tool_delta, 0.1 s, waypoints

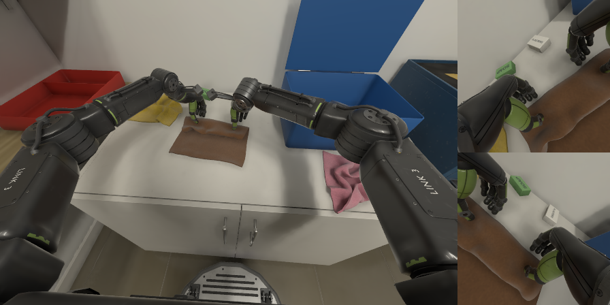R 22 447 545, -9 100 -1, 2 1 100, 34, tips 16 24 124, 21 72 125, 4 74 125, -12 74 122, -27 76 109. L -123 447 584, 9 99 -6, -38 -2 -92, 36, tips 15 -23 124, 21 -73 125, 4 -74 125, -13 -74 122, -28 -76 109. Base. Head 3 49. Camera 483, 0 75 66, 100 0 0

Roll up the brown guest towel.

R499499511500500499501t500497501i500499500m500499500r500499500l500500500 L499500509501500500495t500497500i500502500m500502500r500503500l500504500 B500500500 E495498
